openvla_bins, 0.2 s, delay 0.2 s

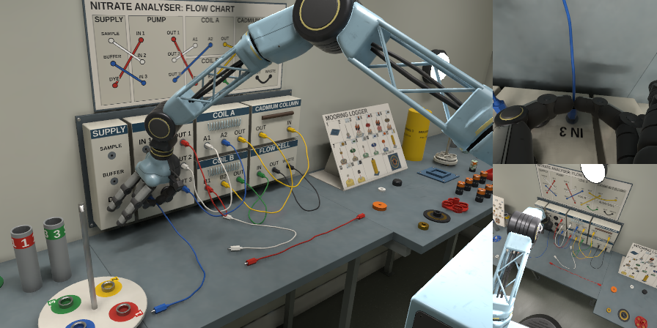R -262 115 1163, -22 80 56, -76 22 -61, 0, tips 0 -14 158, 30 116 164, 0 9 160, -30 115 165. Base. Camera 652, 3 -93 -37

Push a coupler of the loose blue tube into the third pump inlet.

125 126 130 128 128 129 0 128 129 127 128 129 127 128 126 127 128 128 128 128 128 128
